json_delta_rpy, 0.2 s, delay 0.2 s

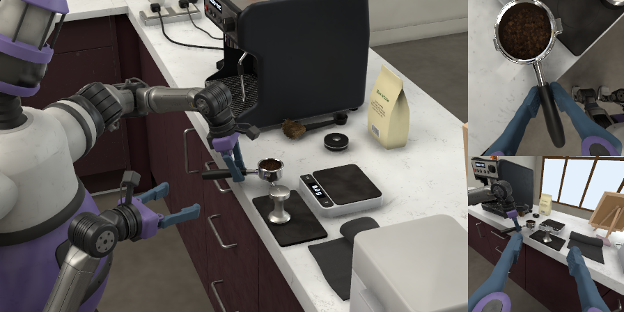R 349 106 197, 28 95 -16, 95 -30 -12, 76. L 295 483 34, 28 7 -96, 24 -97 0, 15. Camera 1050 -983 1067, -40 76 -51, 89 45 -2

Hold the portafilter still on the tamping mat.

{"right": {"position": {"x": -1.7, "y": 21.9, "z": -22.6}, "rotation": {"roll": -0.3, "pitch": 0.7, "yaw": 1.3}, "grip": 0.69}, "left": {"position": {"x": 4.3, "y": -10.5, "z": -0.1}, "rotation": {"roll": -0.3, "pitch": 0.0, "yaw": 8.4}, "grip": 0.00}}
